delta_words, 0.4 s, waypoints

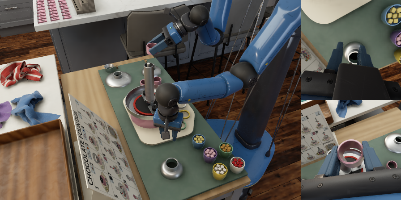R -9 490 916, -83 54 -10, -12 0 99, 47. L 47 696 619, 5 99 14, 95 0 -32, 33. Base. Camera 835, -2 64 76, 100 3 0

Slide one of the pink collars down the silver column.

R left 17 down 13 near 55 ccw 4 close 10 L right 0 B500500500
